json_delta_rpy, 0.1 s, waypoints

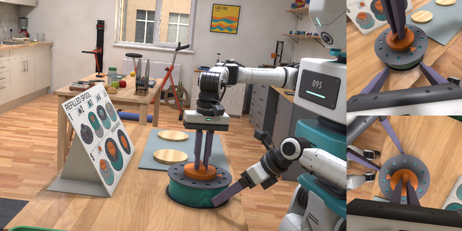R 504 15 95, 0 0 -100, 100 -8 0, 15. L 439 92 34, 43 -51 -75, -77 -64 0, 108. Camera 830 999 500, -22 -95 -24, -98 20 9

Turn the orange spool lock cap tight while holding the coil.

{"right": {"position": {"x": -1.2, "y": -0.9, "z": 0.7}, "rotation": {"roll": -0.4, "pitch": 0.3, "yaw": -46.5}, "grip": 0.00}, "left": {"position": {"x": 3.1, "y": -5.0, "z": 0.0}}}
